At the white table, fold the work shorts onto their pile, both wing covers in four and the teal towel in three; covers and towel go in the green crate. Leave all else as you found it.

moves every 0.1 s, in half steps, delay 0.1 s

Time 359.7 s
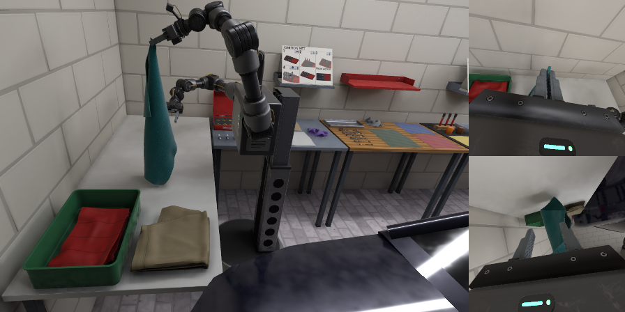C528 R411658635496553415600500496050e464618735 L411542555412547504505501600004e504527504

hold
hold
hold
hold
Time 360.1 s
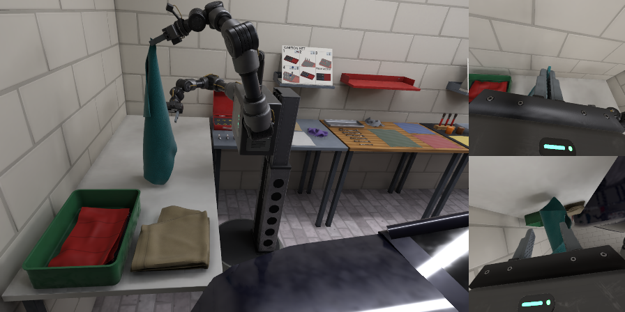C528 R411658635496553415600500496050e464618735 L411542555412547504505501600004e504527504

hold
hold
hold
hold
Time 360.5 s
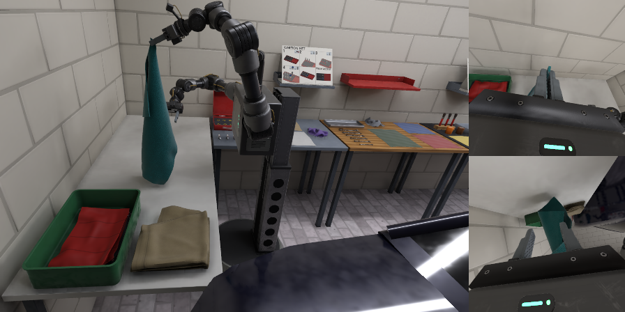C528 R411658635496553415600500496050e464618735 L411542555412547504505501600004e504527504

hold
hold
hold
hold
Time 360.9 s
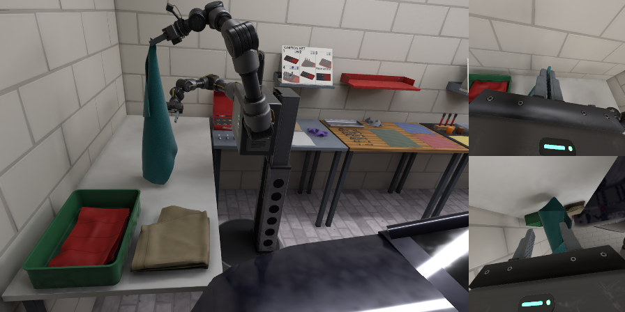C528 R411658635496553415600500496050e464618735 L411542555412547504505501600004e504527504

hold
hold
hold
hold
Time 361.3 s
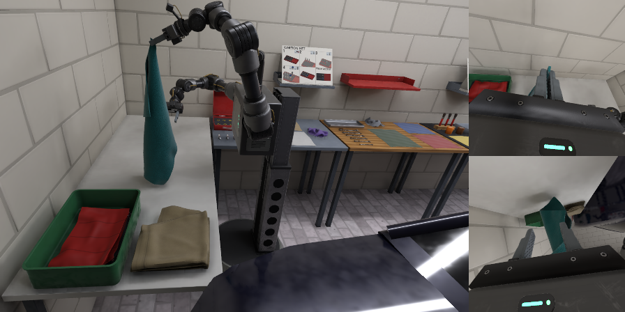C528 R411658635496553415600500496050e464618735 L411542555412547504505501600004e504527504

hold
hold
hold
hold
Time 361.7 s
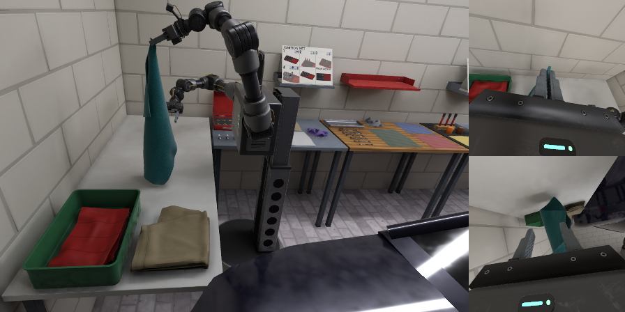C528 R411658635496553415600500496050e464618735 L411542555412547504505501600004e504527504

hold
hold
hold
hold
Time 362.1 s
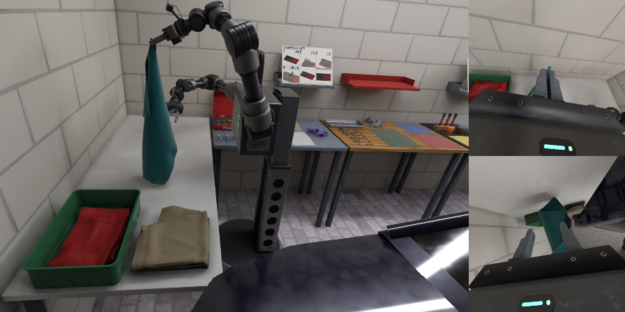C528 R411658635496553415600500496050e464618735 L411542555412547504505501600004e504527504

hold
hold
hold
hold
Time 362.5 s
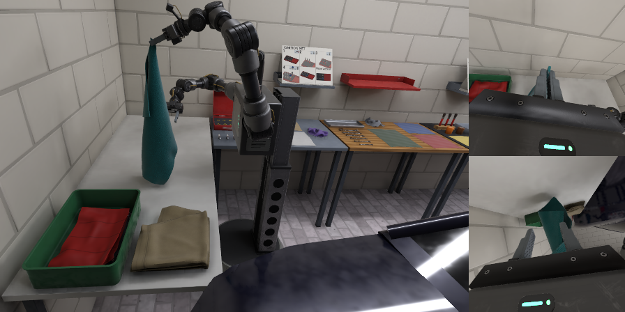C528 R411658635496553415600500496050e464618735 L411542555412547504505501600004e504527504

hold
hold
hold
hold
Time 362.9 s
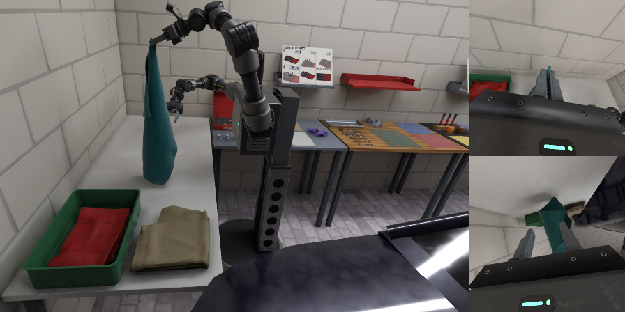C528 R411658635496553415600500496050e464618735 L411542555412547504505501600004e504527504

hold
hold
hold
hold
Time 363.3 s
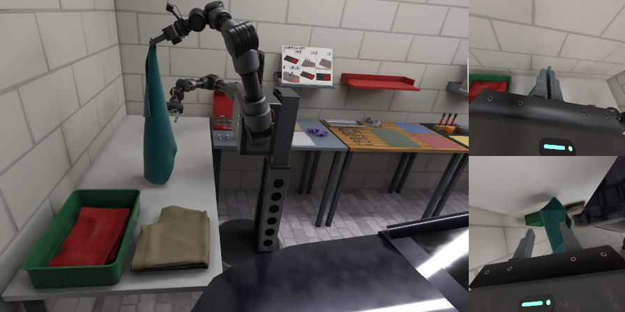C528 R411658635496553415600500496050e464618735 L411542555412547504505501600004e504527504

hold
hold
hold
hold
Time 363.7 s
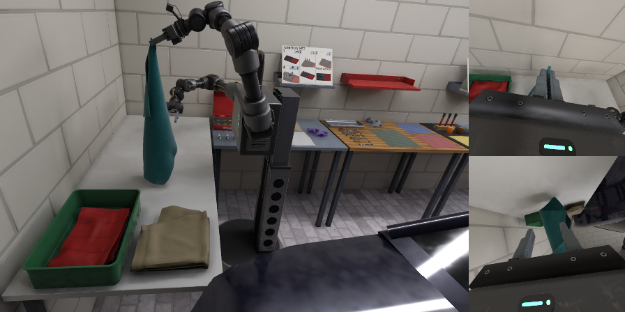C528 R411658635496553415600500496050e464618735 L411542555412547504505501600004e504527504

hold
hold
hold
hold
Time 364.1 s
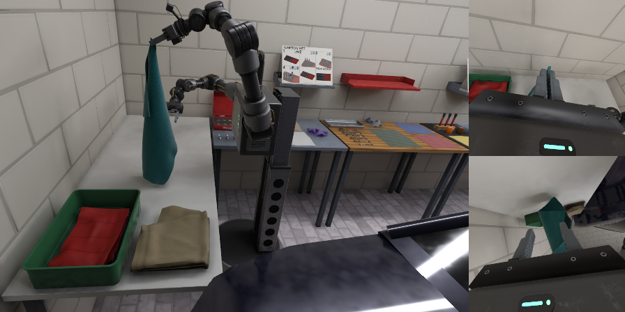C528 R411658635496553415600500496050e464618735 L411542555412547504505501600004e504527504

hold
hold
hold
hold
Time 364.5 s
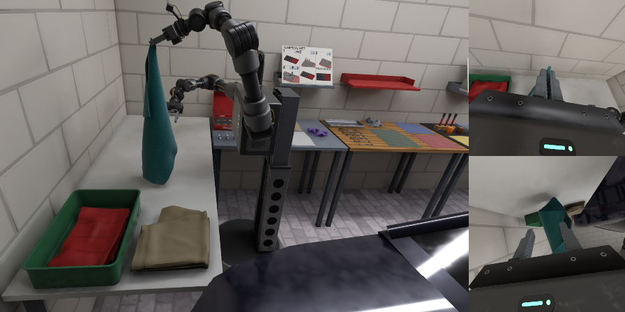C528 R411658635496553415600500496050e464618735 L411542555412547504505501600004e504527504

hold
hold
hold
hold
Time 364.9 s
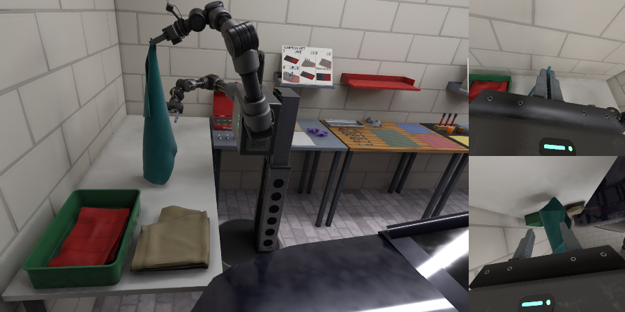C528 R411658635496553415600500496050e464618735 L411542555412547504505501600004e504527504

hold
hold
hold
hold
hold
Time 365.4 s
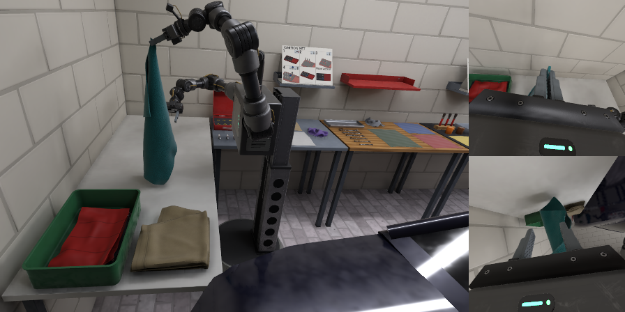C528 R411658635496553415600500496050e464618735 L411542555412547504505501600004e504527504

hold
hold
hold
hold
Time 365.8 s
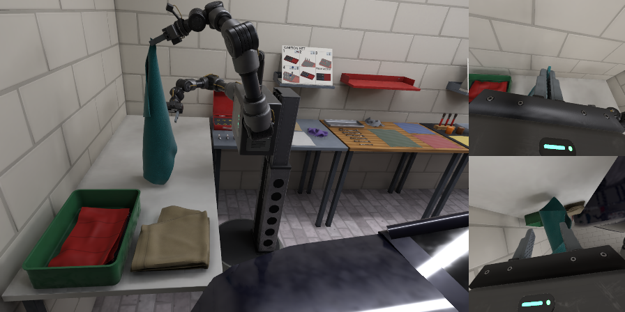C528 R411658635496553415600500496050e464618735 L411542555412547504505501600004e504527504

hold
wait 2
R500498500 L500500500502498500500
R500496500 L500500500504496498500
R502494498 L500500500508494498500
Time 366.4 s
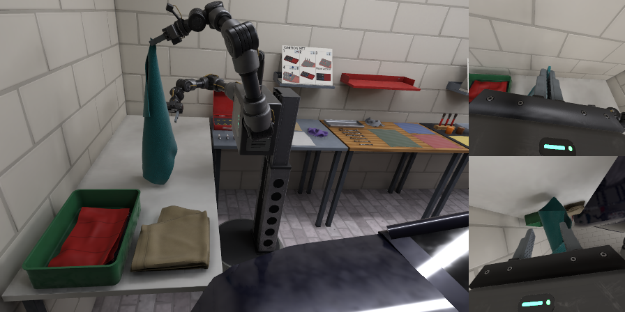C528 R411658635496553415600500496050e464618735 L411542555412547504504500600004e504527504

R502492498 L498498502510494498500
R502490498500502500500 L498498502514492496500
R502490498 L498500502516490494500
R502488498498502500500 L498500502518488494500
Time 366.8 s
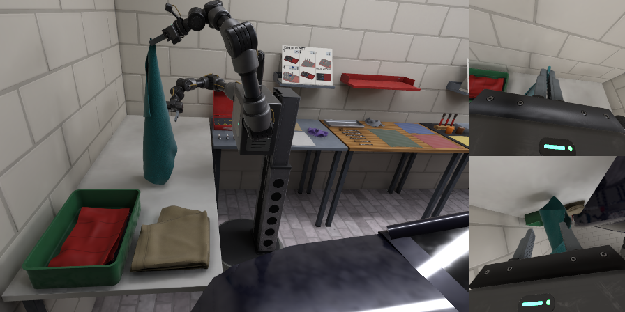C528 R411656635496553415600500495050e465617735 L411542556413549503500493600004e503527505

R500484500 L496500502520486494500
R502482498 L496500504524484494500
R502482498498502502500 L496500502526484492500
R502482496 L496500502528484492500
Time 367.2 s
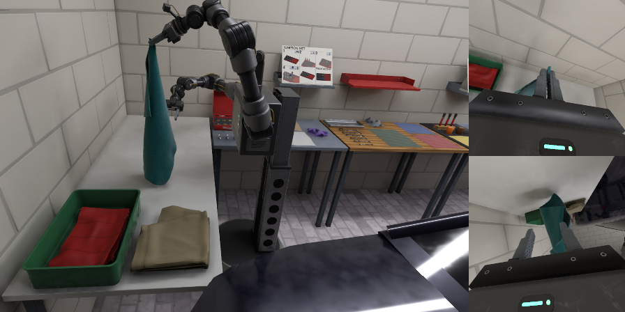C528 R411653635495552415600499494050e465617735 L410542556415552502490478597004e501527508

R504482496500502500500 L496500502528484492500e500498512
R504480496500502500500 L496500504528482492500
R502482498498502500500 L496498504526482494500e502496514
R502482498498502500500 L496500504526482492500
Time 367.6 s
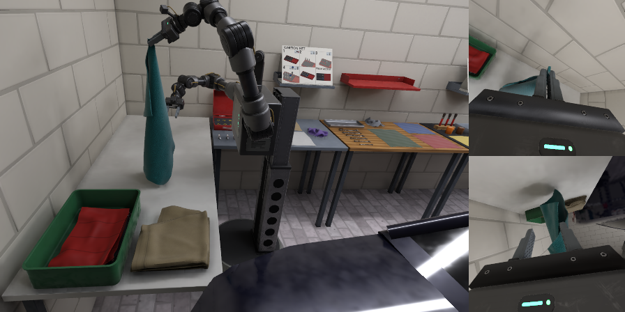C528 R412650634493551415600500492050e466616736 L409542557417556503477460589004e500527510

R502482498 L496500504528484492500
R502480498500502500500 L496500502528484492500e496500510
R502482496498502500500 L496500500528482492500e504498512
R504482496498502500500 L496498504528482492500
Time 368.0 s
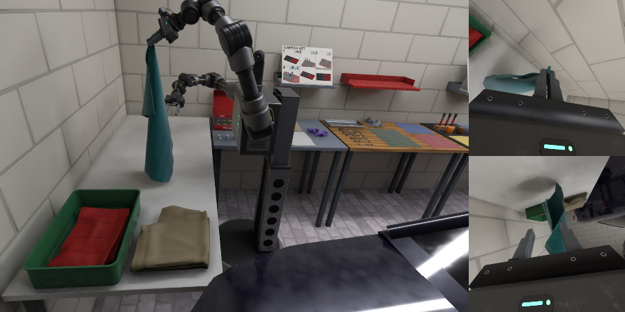C528 R412646634492551414600500491050e466615736 L408542558420560505464446576004e499527512

R504482498 L496498504526484492500
R502480498500502500500 L496500504526484492500
R500482498498502500500 L494502502528484492500e498500504
R502482496498502500500 L494502502528482492500
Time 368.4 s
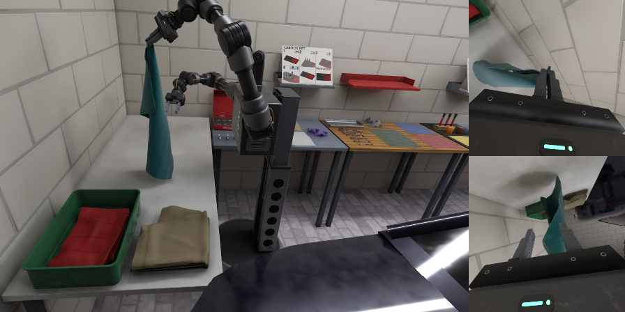C528 R413642633491550414599500490050e467614736 L407542559423563507452435558004e497527514

R504482496 L498498502526482492500
R504482498500502502500 L498498504526484492500
R502482498 L496500504528484492500e494502500
R502480498498502500500 L494500502528484492500
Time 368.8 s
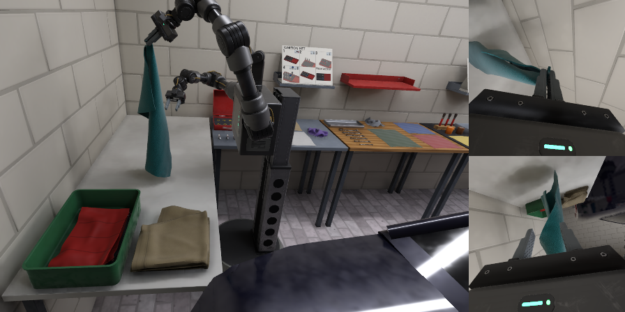C528 R413638633490549414599500488050e467613737 L406542559425566510442428538004e496528515

R502480496498502500500 L496498502528482492500e500498500
R502482498498504500500 L496500502528482492500
R504482498 L496500504526484492500
R504482498 L496500502526484492500
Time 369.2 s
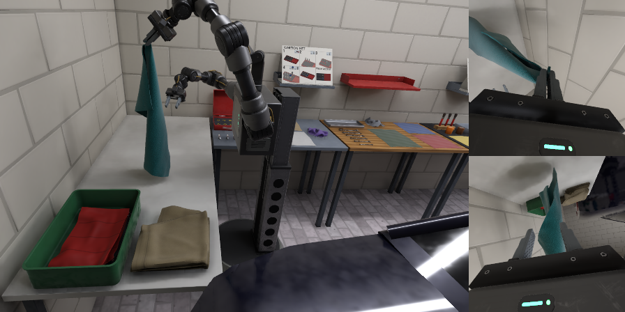C528 R414634632488548413599500486050e468612737 L404542560428567515434426515004e495528515

R502482496500502500500 L494500502528482492500
R502482496498502500500 L494500502528482492500
R502480496 L496500502528484492500e496504494
R502480498498502500500 L498498504528484492500
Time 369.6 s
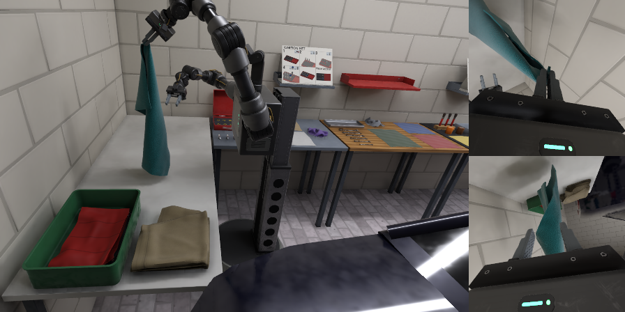C528 R414630632487548413599500485050e468611737 L403543561429568519430429492004e492530514

R504480498 L498498504528484492500e496500492
R504482498500502502500 L496500504526484492500
R502482496500502502500 L494500502526484492500
R502482496498502500500 L494500502528482492500
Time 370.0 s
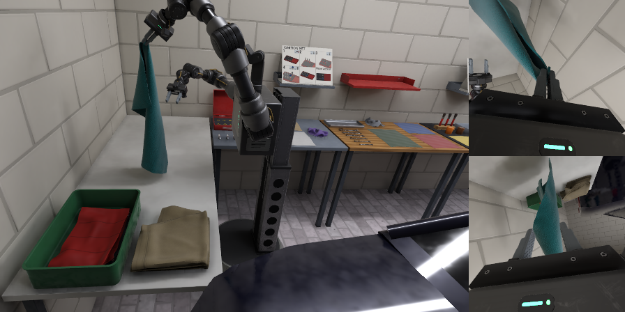C528 R415626631485547413599500484050e468610737 L402542562430568524428437470004e492530512

R502482496 L494500502528482492500
R502482498498502500500 L496500504528484492500
R502482498 L496500504528484492500
R504482498500502500500 L498498504528484492500
